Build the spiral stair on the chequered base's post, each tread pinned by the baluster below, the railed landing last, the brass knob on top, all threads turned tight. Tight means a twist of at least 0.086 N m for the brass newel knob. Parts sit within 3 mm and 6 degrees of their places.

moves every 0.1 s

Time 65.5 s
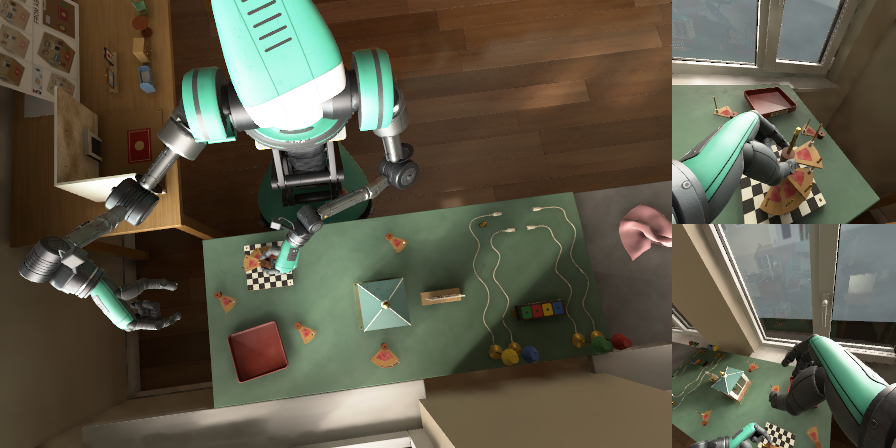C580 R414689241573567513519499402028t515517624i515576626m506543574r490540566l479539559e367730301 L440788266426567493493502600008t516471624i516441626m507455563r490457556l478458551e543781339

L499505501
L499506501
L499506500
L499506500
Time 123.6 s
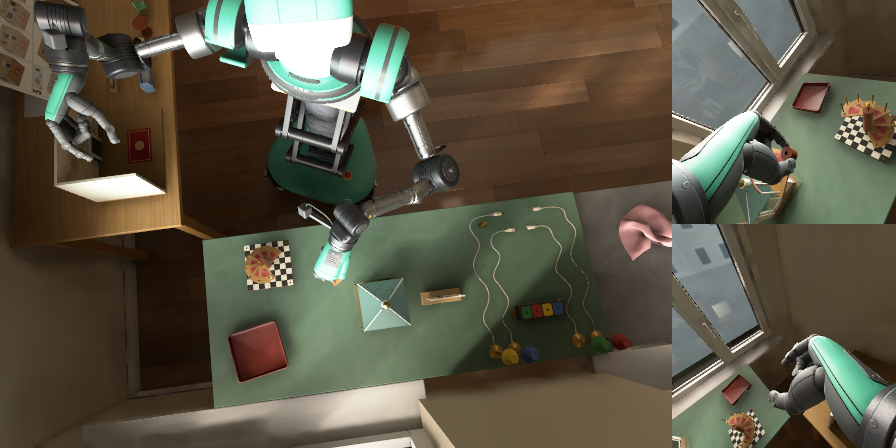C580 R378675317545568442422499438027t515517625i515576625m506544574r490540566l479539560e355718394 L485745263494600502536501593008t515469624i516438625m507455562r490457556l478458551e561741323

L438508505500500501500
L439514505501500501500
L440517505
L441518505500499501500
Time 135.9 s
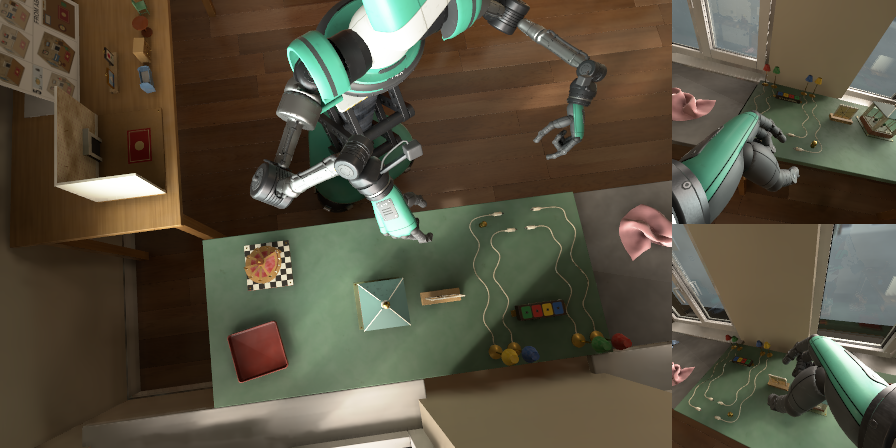C580 R543693283563577510517498402034t515513625i515581625m506544574r490540566l479539560e456725310 L648761350436567462449500586028t515483624i515424625m506457574r490459566l479460559e629761459

R536546508499487509500
R536545508498486509500
R537545508497486509500
R537546508496486509500
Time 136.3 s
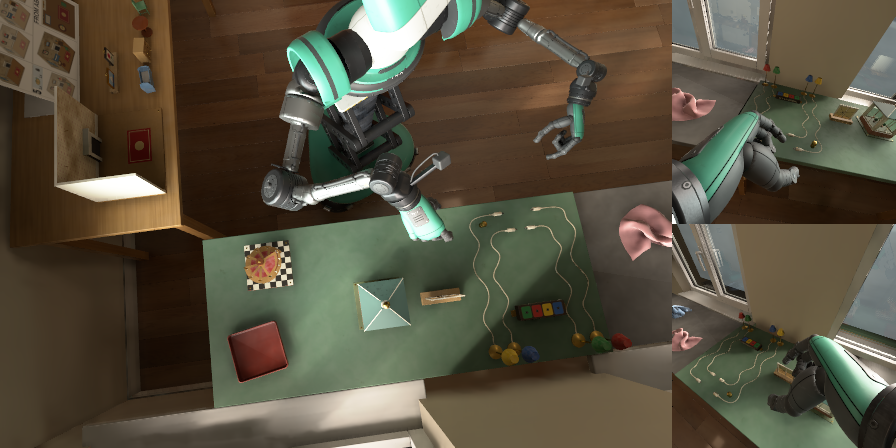C580 R557712286550585518537499407034t515513625i515581625m506544574r490540566l479539560e463731309 L648761350436567462449500586028t515483624i515424625m506457574r490459566l479460559e629761459

R537546509496487509500
R537546509496487508500
R537545509496486508500
R536546509495486508500
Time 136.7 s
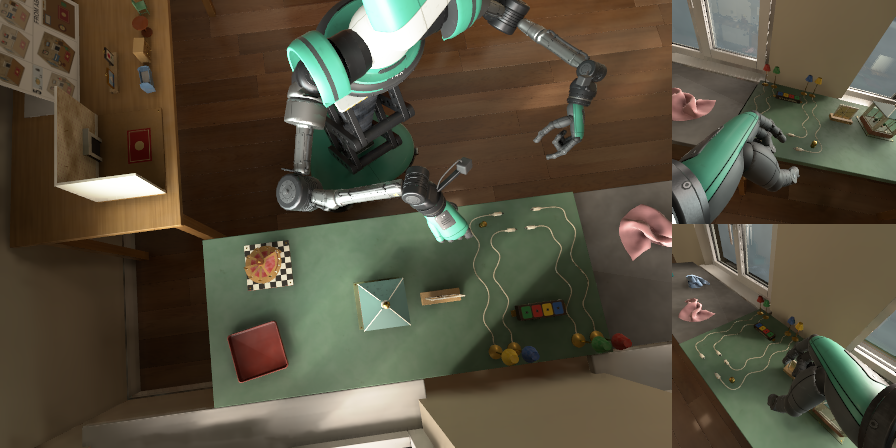C580 R572732290535591522554499416034t515513625i515581625m506544574r490540566l479539560e471737309 L648761350436567462449500586028t515483624i515424625m506457574r490459566l479460559e629761459

R536546509494487508500e521510501
R536546510494487507500
R537545510494487506500
R537546510493486506500
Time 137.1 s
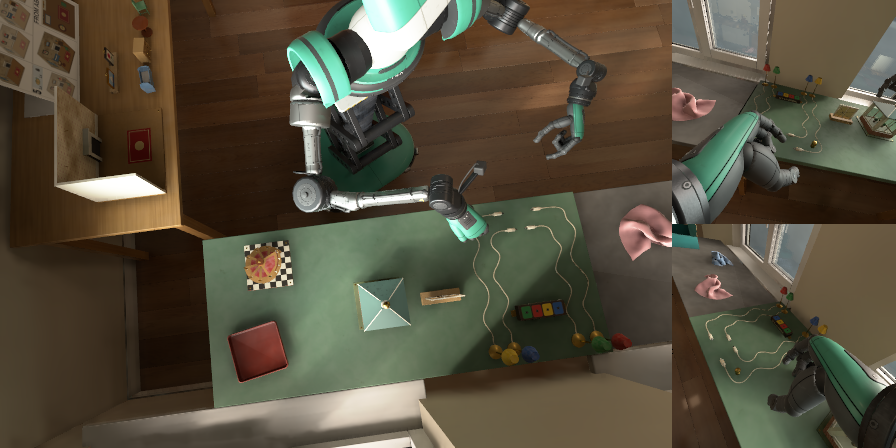C580 R587751293521596519569499428034t515513625i515581625m506544574r490540566l479539560e481742310 L648761350436567462449500586028t515483624i515424625m506457574r490459566l479460559e629761459

R537546509493486506500
R536546509493487506500
R536546510492487506500
R536546510491487505500
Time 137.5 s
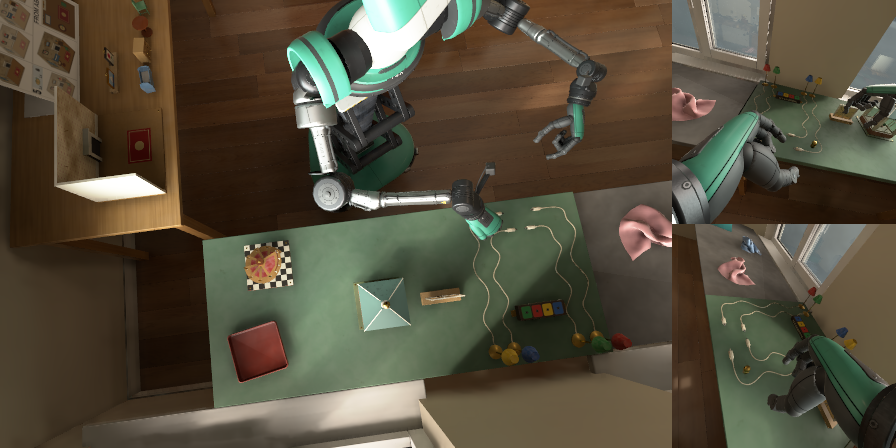C580 R601770297508599512582500443034t515513625i515581625m506544574r490540566l479539560e494746313 L648761350436567462449500586028t515483624i515424625m506457574r490459566l479460559e629761459

R536546510491487504500
R535545510492487504500
R531542509493489503500
R525538507494491503500e523503512
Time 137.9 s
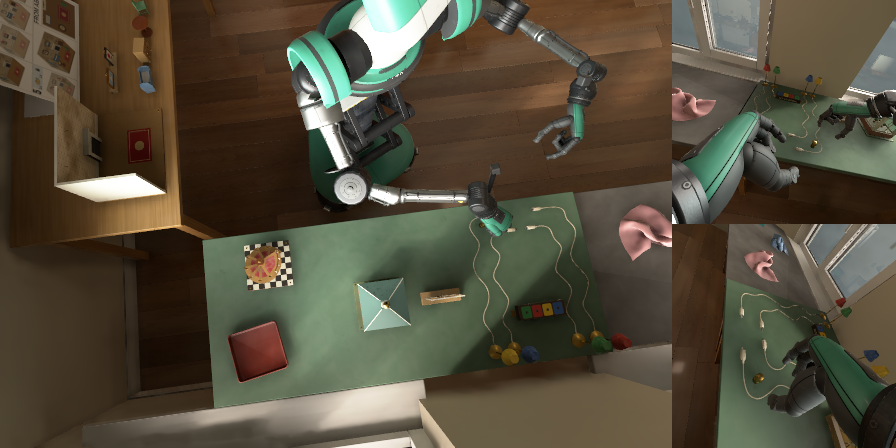C580 R614789300501600503591500458034t515513625i515581625m506544574r490540566l479539560e506749318 L648761350436567462449500586028t515483624i515424625m506457574r490459566l479460559e629761459

R516532504496494502500
R509524501498497500500
R503513500499499499500
R500504500
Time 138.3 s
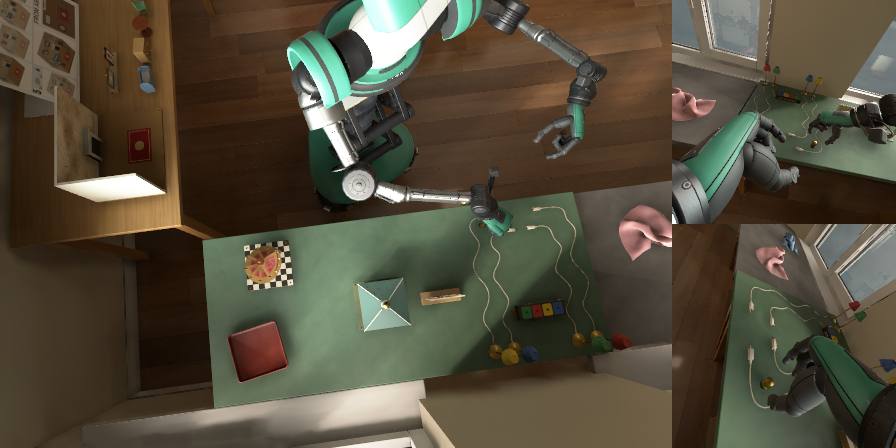C580 R618797301500600500593500462035t515513625i515581625m506544574r490540566l479539560e511751321 L648761350436567462449500586028t515483624i515424625m506457574r490459566l479460559e629761459

hold
hold
R500506499t500504500i500497500
R499514499t500506500i500495500
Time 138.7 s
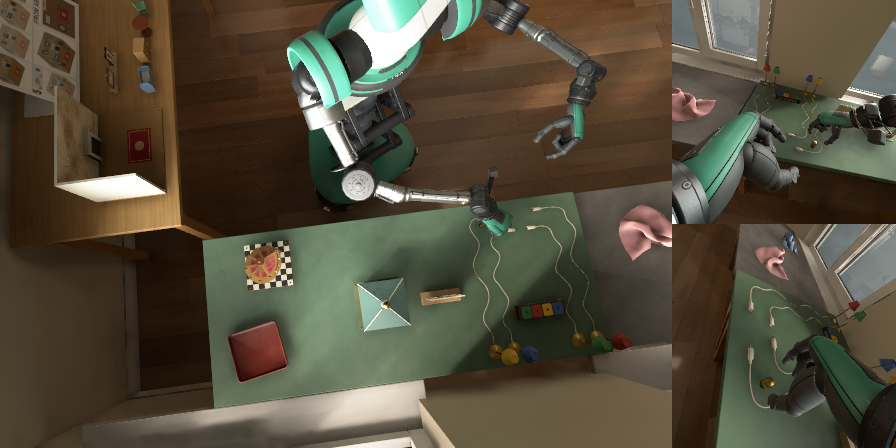C580 R618799301500600500593500462032t515515625i515580625m506544574r490540566l479539560e511751321 L648761350436567462449500586028t515483624i515424625m506457574r490459566l479460559e629761459

R499520499t500506500i500495500
R499520499t500505500i500495500
R499519500t500504500i500495500
R499516500t500504500i500495500
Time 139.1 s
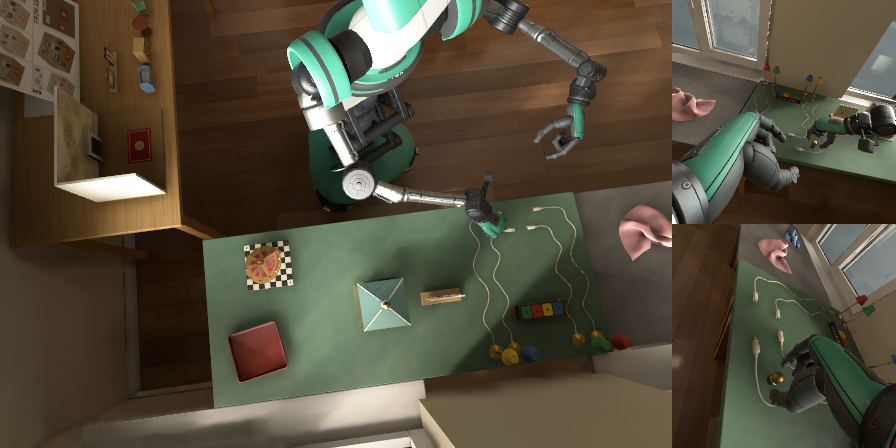C580 R617807300500600500593500462023t515521625i515573625m506544574r490540566l479539560e511754323 L648761350436567462449500586028t515483624i515424625m506457574r490459566l479460559e629761459

R500511500t500504500i500495500
R500507500t500504500i500495500
R500504501t500505500i500495500
Rt500505500i500495500
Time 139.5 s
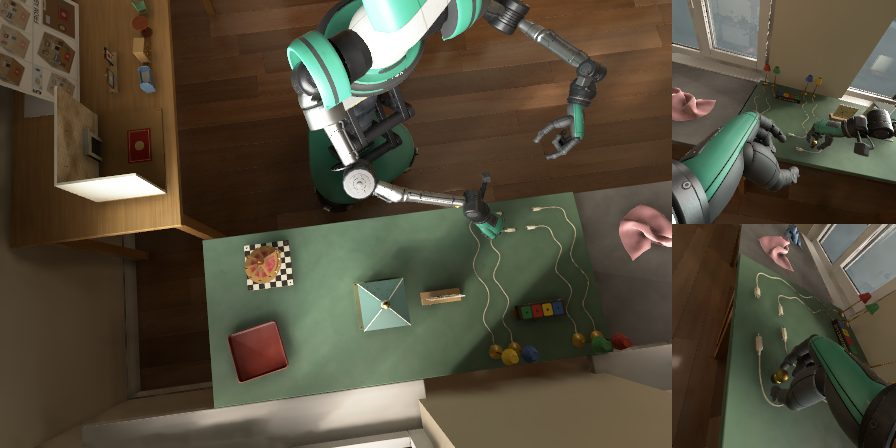C580 R617810300500600500593500462014t515526625i515567626m506544574r490540566l479539560e511755324 L648761350436567462449500586028t515483624i515424625m506457574r490459566l479460559e629761459

R500500500t500505500i500495500
Rt500505500i500495500
Rt499505500i500495500
Rt499505500i500494500
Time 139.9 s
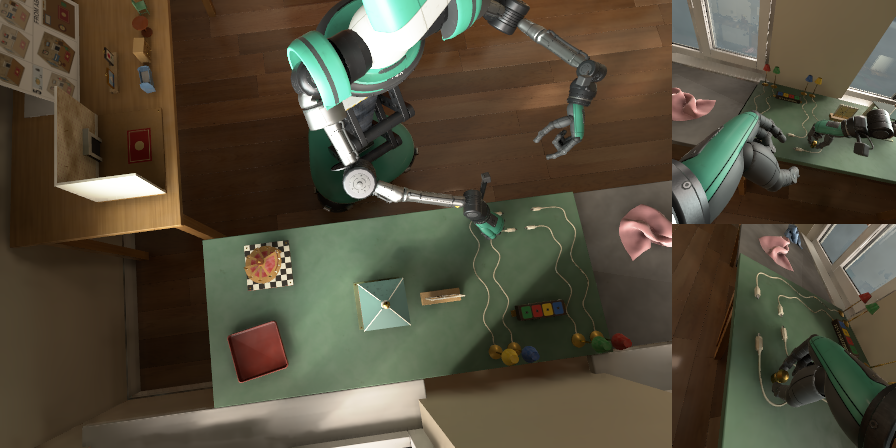C580 R617810300500600500593500462007t515531625i515562626m506544574r490540566l479539560e511755324 L648761350436567462449500586028t515483624i515424625m506457574r490459566l479460559e629761459

Rt500501500
Rt501513496i502487496m500500498r500500499l500501499
Rt503526490i505476489m500500497r500500497l501500497
Rt505536483i507468482m500500497l501500497
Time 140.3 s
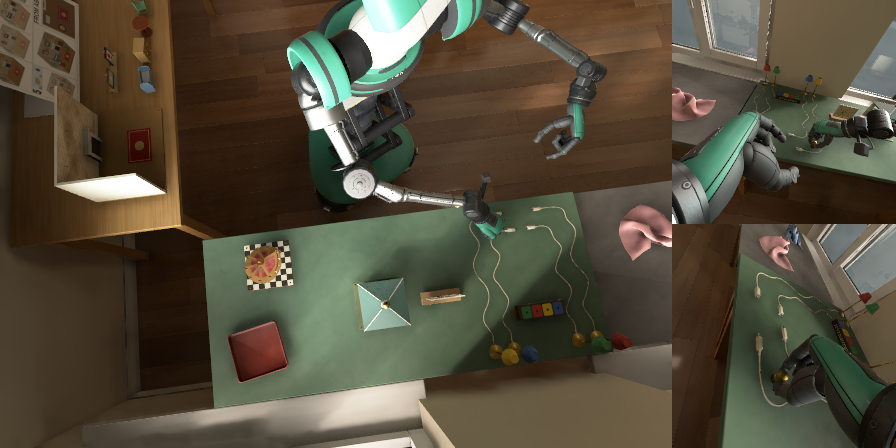C580 R617810300500600500593500462003t515533625i516558625m506544572r490540564l479539558e511755324 L648761350436567462449500586028t515483624i515424625m506457574r490459566l479460559e629761459

R499497500t505534483m500500497r500500497l501500497
R498485500501500500500t505536483i507469483m500500497r500500497l501500497
R496471499503500499500t504532486i506471486m500500497
R490457497508500497500t503524491i504478491m500500497r500500497l500500498
